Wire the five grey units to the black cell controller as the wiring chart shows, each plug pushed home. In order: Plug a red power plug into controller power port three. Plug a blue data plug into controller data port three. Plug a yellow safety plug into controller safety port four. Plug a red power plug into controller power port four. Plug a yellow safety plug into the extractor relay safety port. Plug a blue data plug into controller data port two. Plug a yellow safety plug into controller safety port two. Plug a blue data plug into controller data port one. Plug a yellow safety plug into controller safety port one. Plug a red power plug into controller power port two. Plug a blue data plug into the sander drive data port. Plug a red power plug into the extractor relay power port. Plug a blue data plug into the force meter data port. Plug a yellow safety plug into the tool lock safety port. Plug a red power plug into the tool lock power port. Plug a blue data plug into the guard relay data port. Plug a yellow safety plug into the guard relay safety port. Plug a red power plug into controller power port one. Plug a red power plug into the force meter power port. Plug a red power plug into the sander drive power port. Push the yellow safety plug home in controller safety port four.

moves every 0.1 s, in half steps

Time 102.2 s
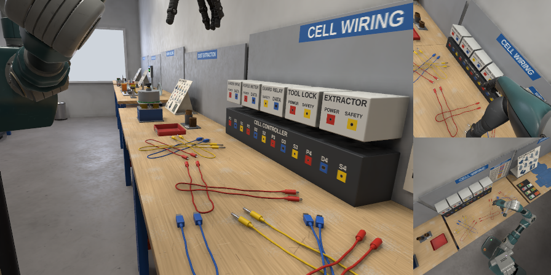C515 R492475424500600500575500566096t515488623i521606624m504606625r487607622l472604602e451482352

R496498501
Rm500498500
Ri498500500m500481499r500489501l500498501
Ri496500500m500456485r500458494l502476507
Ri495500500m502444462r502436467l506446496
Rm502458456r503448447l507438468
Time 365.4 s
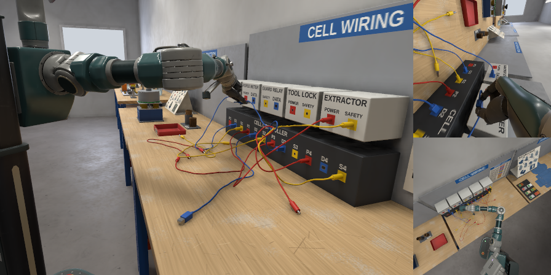C515 R537535526573562528465499594003t513534625i516558626m507545562r490543556l478542551e486502412

R498496498t505530487
Rt504522492i504477490
Rt503517495i503482494
hold
hold
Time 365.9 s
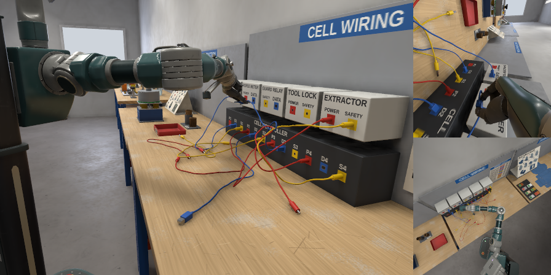C515 R536534526574561528465499594004t513533625i517558627m507545562r490543556l478542551e486502412

R495498497
hold
hold
hold
hold
R500498502502500502500
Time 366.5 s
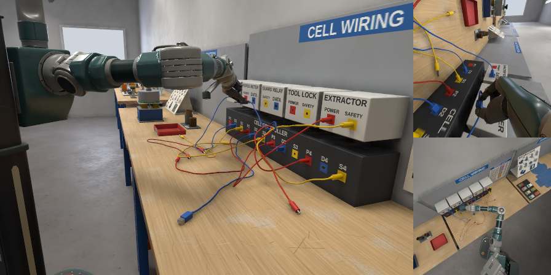C515 R536534525574562528465499594004t513533625i517558627m507545562r490543556l478542551e486502412

R503496504505500505500
R505494505507500507500
R505494505509498504500
R505494505509498504500
R505494505509500504500
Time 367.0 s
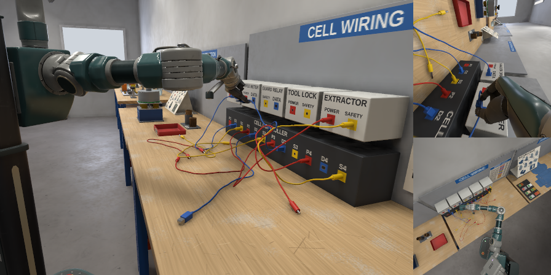C515 R539533527570563533465490593004t513533625i517558627m507545562r490543556l478542551e486502413

R505496505507500505500
R505498505505500505500
R503498505
R503498504
R504498501
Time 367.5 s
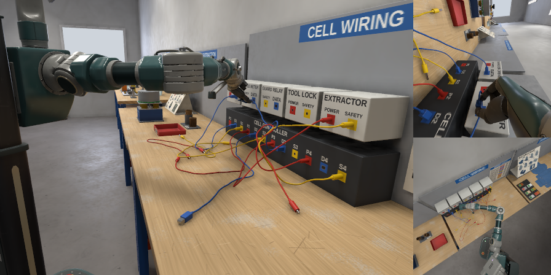C515 R540533528568564535465486593004t514533625i517558627m507545562r490543556l478542551e487504414

R506498501t503520493i502480492
R507500503t503524492i503477491
R509500502t503527490i504474488
Rt504530488i506471486
R511500502t503532486i506469484
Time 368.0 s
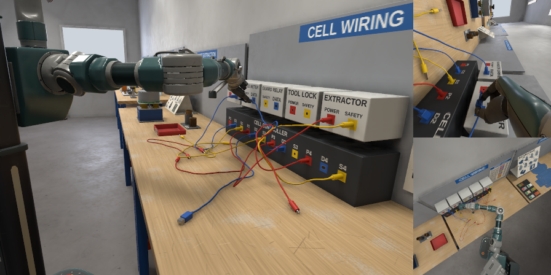C515 R541533528568564535465486593004t515533625i516557626m507545562r490543556l478542551e487505414

Rt504535484i506467482
R513502503
R515502503
R519502504
R522502506
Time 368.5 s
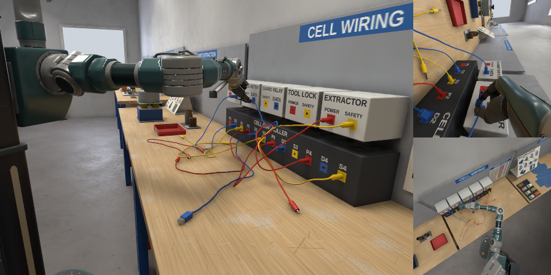C515 R541533529568564536465486592003t516533625i517557626m507545562r490543556l478542551e488506415

R526502507
R528504509
R502504502
R494506501500500500500
hold
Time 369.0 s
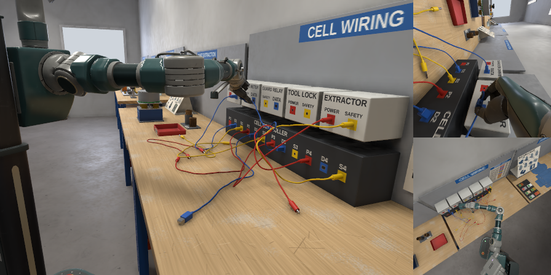C515 R542534529568565536465486593002t516534625i517557626m507545562r490543556l478542551e488506415

hold
hold
hold
hold
R498498498t503532487i505469485
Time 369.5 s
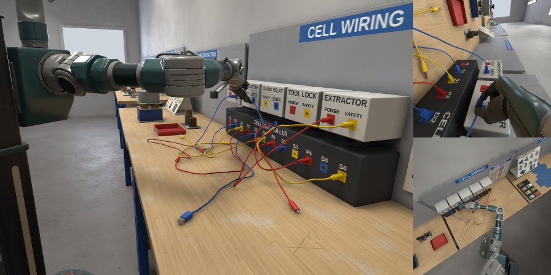C515 R542533529568564536465486593003t516533625i517557626m507545562r490543556l478542551e488506415

Rt502524491i504477490
Rt501519494i502482493
hold
Rt501519494
hold
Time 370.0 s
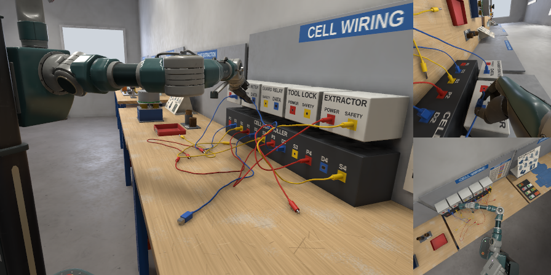C515 R542533529568564536465486593004t515533625i516558626m507545562r490543556l478542551e488506415

R493498495502502498500
R484496491
R467492488498506500500
R454488485496516501500
R450480484495526503500
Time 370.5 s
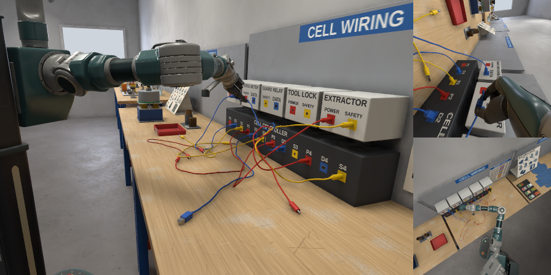C515 R535532526571565529473488595004t515533625i516558626m507545562r490543556l478542551e486500411

R456472483493536506500t502522493i504479492
R466466484493544506500t502525491i504476490
R472466485493546507500t503528489i505473488
R476466484493546507500t504531487i502470485
R478466482493546507500t506533486i504467483
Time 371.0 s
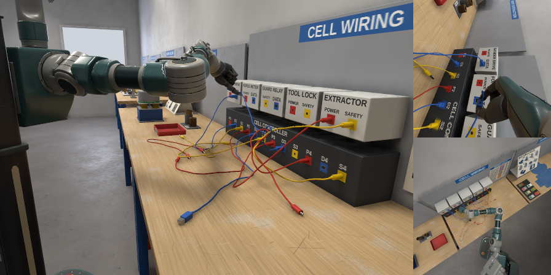C515 R528523520572570496513492599003t512534625i517558626m507545562r490543556l478542551e488508417

R478466482494546509500t506534484i506466482
R478464482494546509500
R478462480494542509500t507534485
R479460478496538509500
R484470483497528507500
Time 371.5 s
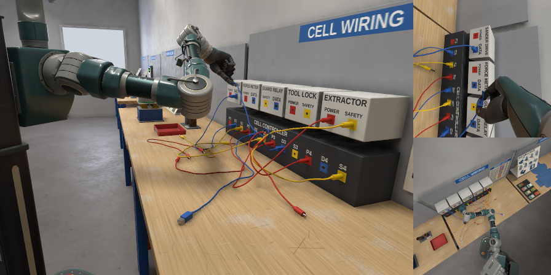C515 R523514513558575469550497587003t512534625i516558626m507545562r490543556l478542551e492521438

R490486492
hold
Rt506527490i505473488
R496498501498500500500t505518494i503482493
hold
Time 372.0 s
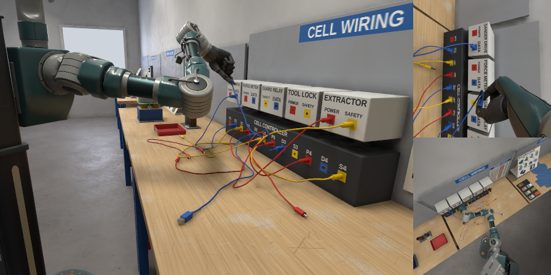C515 R522513513557575466552499585004t512533625i516558627m507545562r490543556l478542551e493521442

hold
R498500500500498498500
R502502510500486490500
R508504517501472484500
R510506518500466482500
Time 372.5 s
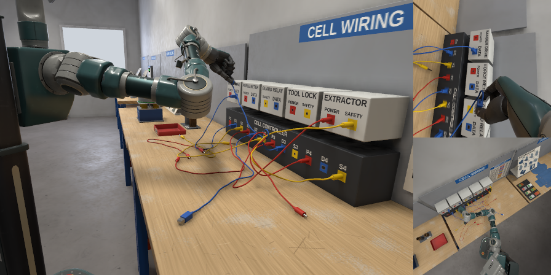C515 R524514516567570474540495592004t513533625i516558627m507545562r490543556l478542551e492521438

R509508514502464479500t503522493i503478492
R509510513504464479500t504525491i504475489
R508510511506464478500t505528490i505472488
R508512511508464480500t506531487i506470485
R510514508511464482500t506534485i506467483
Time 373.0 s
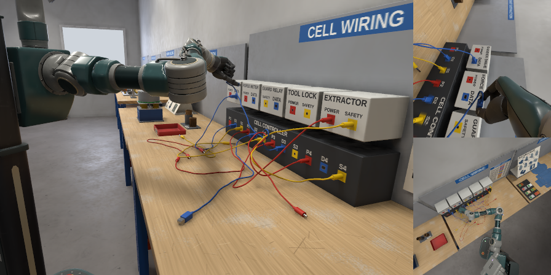C515 R528517520583555502506487599003t512533625i516557626m507545562r490543556l478542551e488508417

R509516506511464482500t507535484i507466482e465406430
R509518506511464482500
R511520506513464483500
R515526505513466485500
R520538508510472488500t507531487i506469485
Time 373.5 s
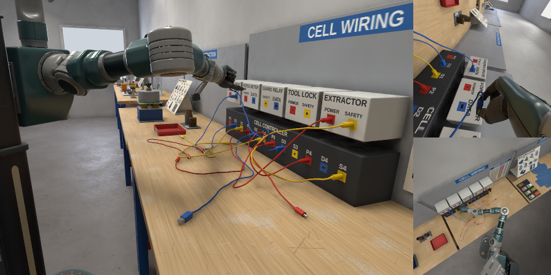C515 R532522523585540534472479594003t511534625i516557626m507545562r490543556l478542551e482494405

R523552514509480492500t506523492i504477491
R521554514505488497500t506518494i503482493
R515544511
R507524507500500498500t504518494
hold
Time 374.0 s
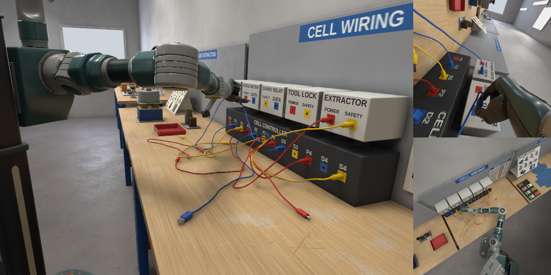C515 R537534526583537541465478591004t513533625i517558627m507545562r490543556l478542551e484502407

hold
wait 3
R498494498
hold
hold
hold
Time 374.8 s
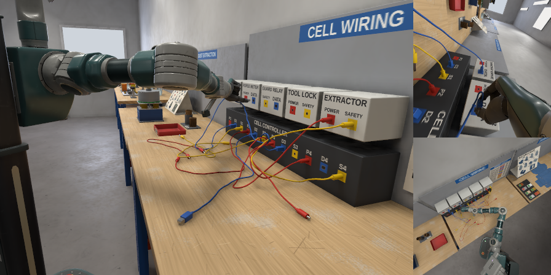C515 R537533526584537541465478591004t513533625i517558627m507545562r490543556l478542551e484501407

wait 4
R500498502
R503498505
R505498505498500500500
R505498505
R503498505
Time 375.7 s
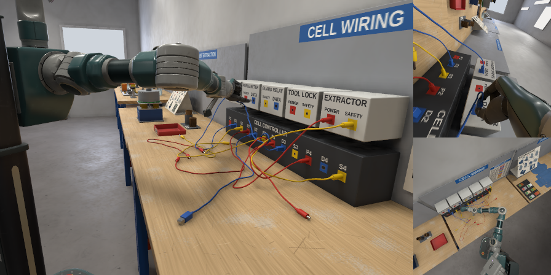C515 R538534527583537540465478591004t513533625i517558627m507545562r490543556l478542551e484502408

R505498505
R505498503
R505498503
R505496503
R505496503498500500500
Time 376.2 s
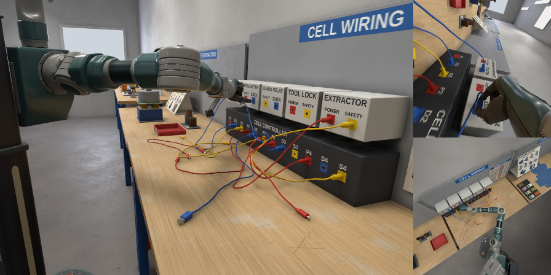C515 R541534528583537541465478591004t513533625i517558627m507545562r490543556l478542551e485503410

R507498503
R505498503
R502496502
R504498499
R504498501t504522493i503479492
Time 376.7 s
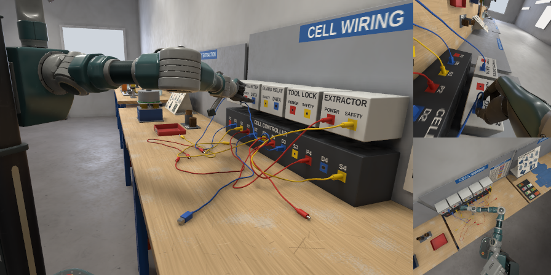C515 R542534528583538540465479591004t513533625i517558627m507545562r490543556l478542551e486503411

R504498501t505525491i504476490
R504498501t505528489i503473487
R504500501t504531487i502470485
R508500500t506534486i507468484
R513500502t506535485i507467483
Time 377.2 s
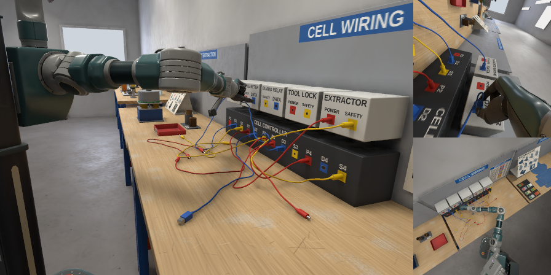C515 R543534529583538541465479591003t513533625i516557626m507545562r490543556l478542551e486504411

R513498502
R515500503
R519500504
R519500504
R515500501
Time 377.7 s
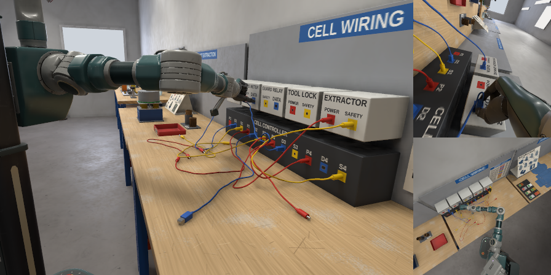C515 R544534529583538541465479591003t513533625i516557626m507545562r490543556l478542551e486505412

hold
hold
R506500501t503518494i503482493
R498498500t500499500i500499500
R496498501i500501500
Rt500499500i500501500
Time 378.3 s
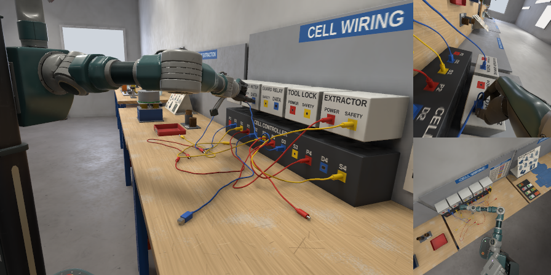C515 R544534529583538540465479591006t512531625i516558627m507545562r490543556l478542551e486504412

Rt501499500i500502500
R494494499t501498500i500502500
R478472492t501494499i499508498m500498503r500498504l500499503
R456454486t502495499i499506499m500499504
R432474487497506496500t501498499i499504499m500499508r500498507l501498506
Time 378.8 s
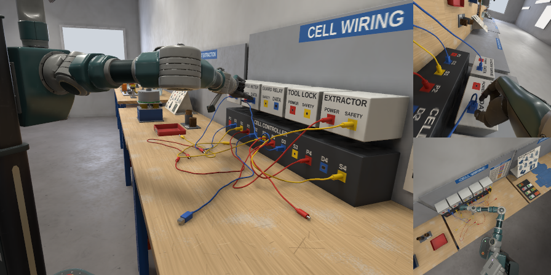C515 R540529528583538540465479591013t514526624i515565625m507544565r490542558l478541553e485501409

R420514498493514495500t501502500m500500504r500500504l500499504
R425554521488520492500i500499500r500500504l500500502
R437580539486522493500m499500502r500500502l500500502
R446590548483522508500r500500502
R450588545479520527500r500500502
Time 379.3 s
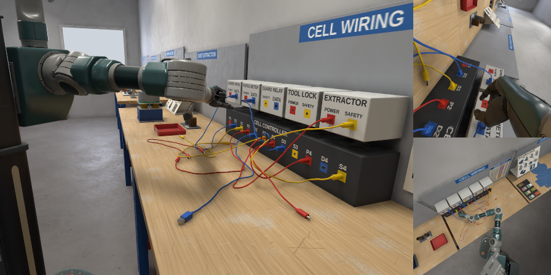C515 R522544534589540521481490598011t515528624i515565626m506543570r490541564l478540558e489512419

R458590535479516537500m500500502l501500502
R471592526482514534500m500500502r500499501
R491586516490510522500t500501500m500500502r500499501
R506572507496506509500m500500502
R508540500m500500502
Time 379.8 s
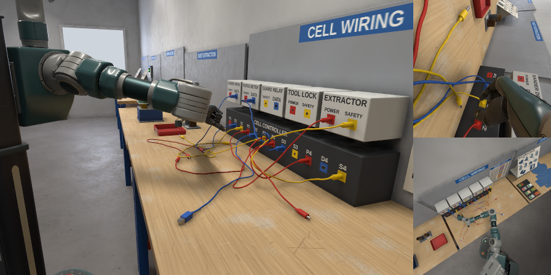C515 R517568540579562505494500600011t515529624i515565626m506543573r490540566l479539560e491525433

hold
hold
hold
R513518502500498500500
R527540501500496500500e500502500
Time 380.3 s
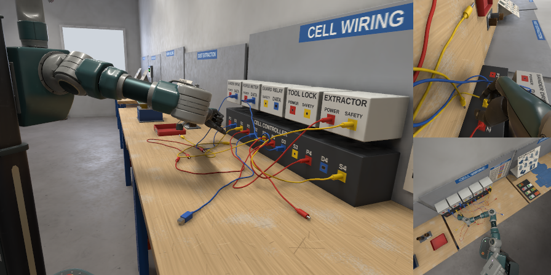C515 R519571540579562505494499600010t515529624i515565626m506543574r490540566l479539560e491526433

R522550500
R512544500502498500500
R502538500
R498528498
R489516498
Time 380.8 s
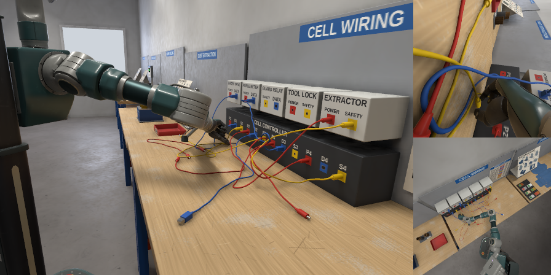C515 R523582540578562507492499600010t515529624i515565626m506543574r490540566l479539560e490529434

R483506497
R485504499i500499500
Rt501499500
R496504499t502499500
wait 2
Rt502505500i501494500
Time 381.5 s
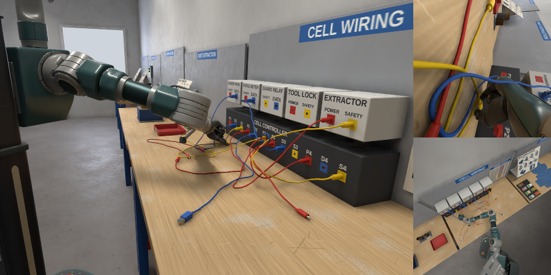C515 R521583540579561507492499600010t514529624i515565626m506543574r490540566l479539560e490529434

Rt501505500
Ri501493500
R496504499t501505500i501491499
Rt501504500i502490499
Rt501504500i502490499
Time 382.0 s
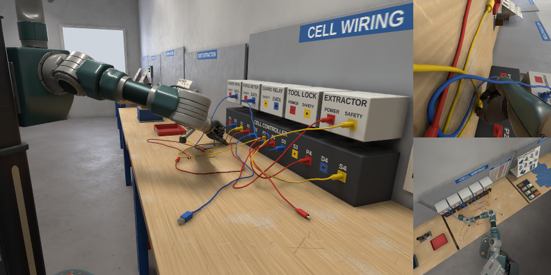C515 R521583540579561507492498600003t514534625i515561627m506543574r490540566l479539560e490530434

Rt501505499i502489497
Rt502518494i504477491m500500498r500500498l500500498
Rt504529488i507466484m500500497r500500497
Rt504532485i507464482m500500497l501500497
Rm500500497r500500497
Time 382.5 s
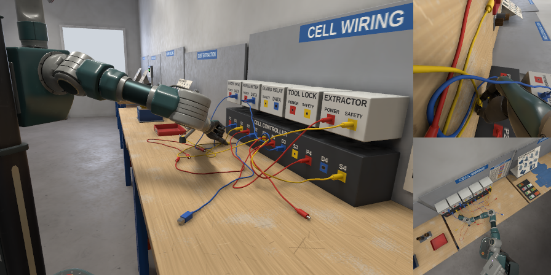C515 R521583540579561508492498600000t514536624i516558627m506543571r490540563l479540557e490530434

Rm500500497r500500497l501500498
Rm500500497l500500498
Rm500500497r500500497l500500498
hold
R493488487m500500497r500501497l500501498
R484460473
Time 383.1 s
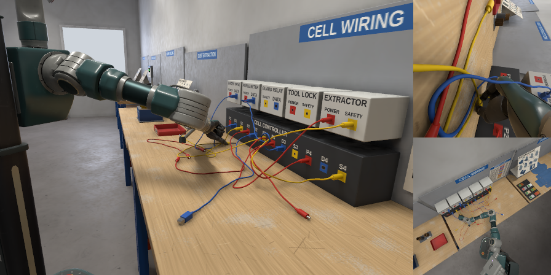C515 R520582539578562507492499600000t514537624i516558627m506544567r490540559l479540554e490529433

R472436453500498500500t504528488i506467484m500500497r500501498l500501498
R456432425500496500500t503520493i504475490m500500497r500501498l500501498
R456440405498494500500t502516495i503478492
R472446393498492500500t503520493i504475490m500501498r499501499
R492448389500492500500t503524490i505473488r499501499
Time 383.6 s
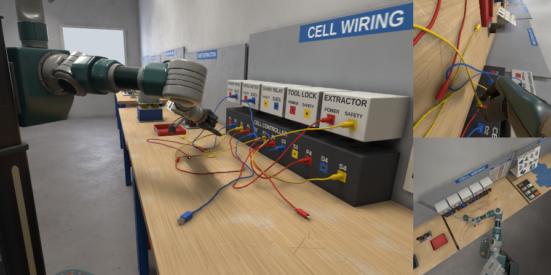C515 R512566519578562510487499599001t514535625i516557627m506544563r490542556l478541551e487507413

R508450388500492500500t504528488i506471486e438376408
R522452389500492500500t504531486i506468484r500501499e425390413
R531452390500492500500t505533484i507466482e414408418
R535450391498492500500t504530487i506469485e409428423
R540450394498492500500t504531486i506467483
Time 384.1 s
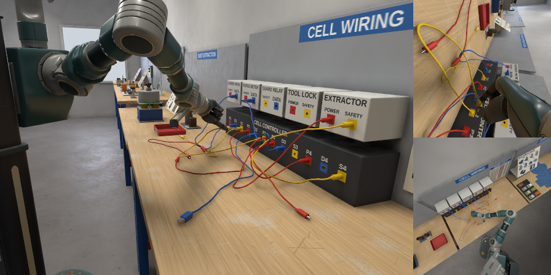C515 R517553489577562516479500598001t514535625i516557627m506545562r490543556l478541551e466479391

R546450397500490502500t505532485i507466482
R551450400500490502500
R554448403500492500500
R556450405498492500500t504529487i506469485
R563452410498492500500t503521492i504477490m500501500l500501499
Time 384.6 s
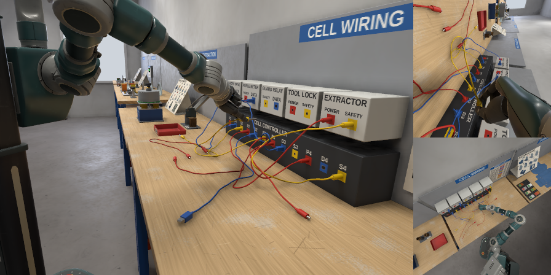C515 R531539462575562523471500596001t514535625i516557627m506545562r490543556l478541551e448472380

R570458414500492500500t502516494i503482493
R584470430500492500500t502517494
R600486451498494500500
R600498482498496500500t503519494i504480493l500500501
R585506507
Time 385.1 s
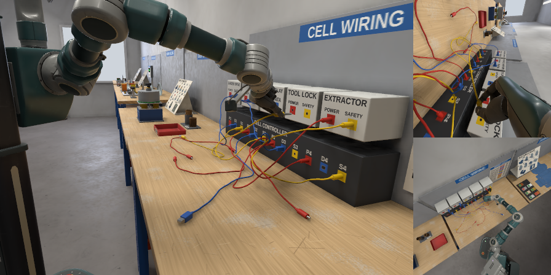C515 R555533445573563528465500594002t514535624i517558627m506546562r490543555l478542550e457476384

R555506517500500498500t502517495i502481493
R523502512i499480492
Rt504516495
Ri502481493
hold
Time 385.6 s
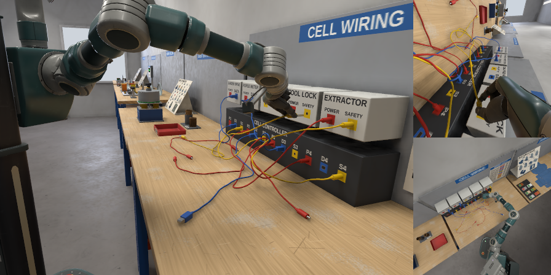C515 R562534447573563528465500594002t514535625i517557627m506546562r490543555l478542551e464479388

hold
hold
R496500503
hold
R498500502
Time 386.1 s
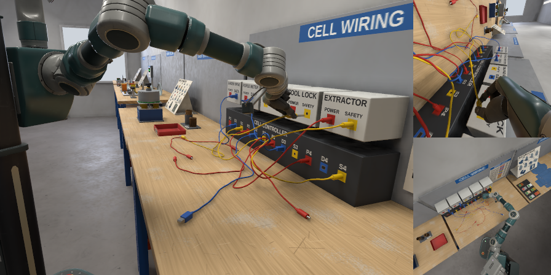C515 R562534448573562527465500594002t515534625i516557627m506546562r490543555l478542551e464479388

hold
hold
hold
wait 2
R498496502500498498500
R501494504500496498500t501518494
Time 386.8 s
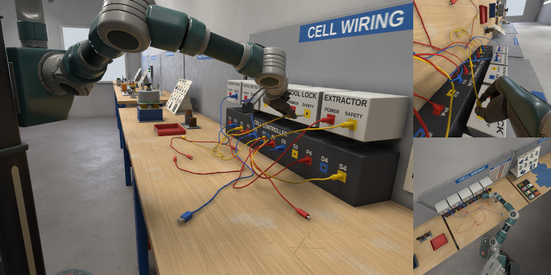C515 R563534448573562528464500593002t515534625i516557627m506546562r490543555l478542551e464479388

R503494504502496498500
R505494503
R505496505500498500500
R505498505
R505498505
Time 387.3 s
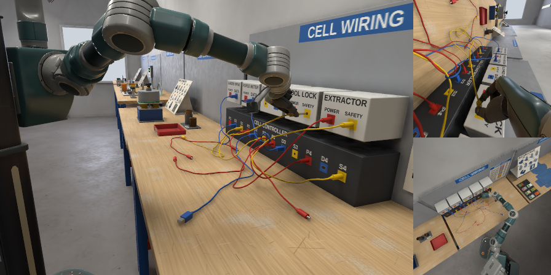C515 R564533449573562530462500593002t514535625i516557627m506546562r490543555l478542551e465480389

R505498503
R505498503
R505498503
hold
hold
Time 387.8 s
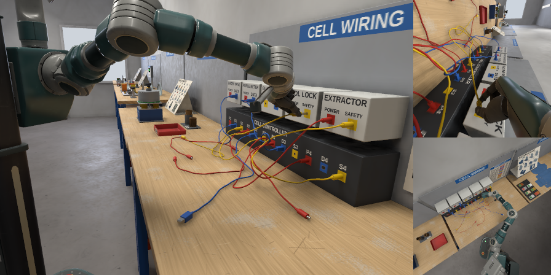C515 R566533449573562530462500593002t514535625i516557627m506546562r490543555l478542551e467481390

hold
R498498500
hold
hold
hold
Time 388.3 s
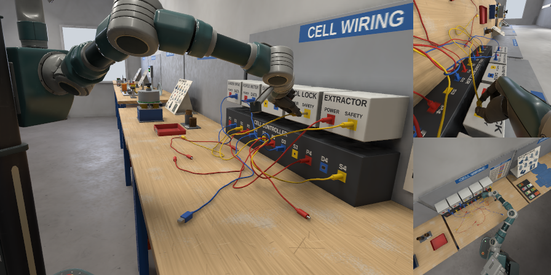C515 R566533449573562530462500593002t514535625i516557627m506546562r490543555l478542551e467481391

hold
hold
R498500502500498500500
hold
R501500504500498500500
R505498505
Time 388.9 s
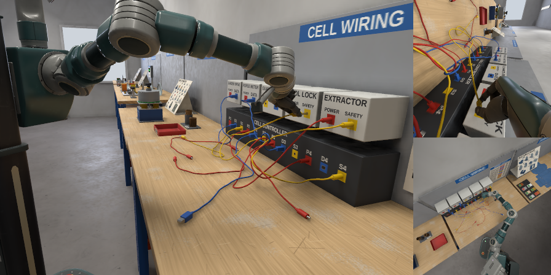C515 R567533450572562531461500592002t515535625i516557627m506546562r490543555l478542551e468482391

R507500505
R509500504t500518493
R509498506t500521492i504478492
R511500506t501524491i505475490
R511502506t501526489i505472487
